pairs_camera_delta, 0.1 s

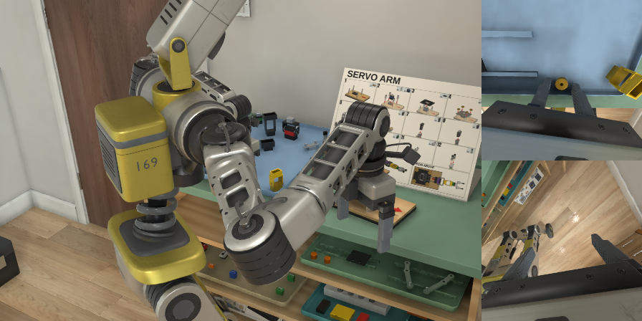R 218 121 1093, 6 88 46, 44 39 -81, 110. L 3 43 1739, 6 88 46, 71 29 -64, 41. Base. Camera 876, -6 -88 -46

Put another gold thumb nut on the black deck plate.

L: position x=+0 y=+8 z=+4 rotation rx=-0.1 ry=-0.1 rz=-0.1 | base forward=+0 left=+0 turn_left=+0.0
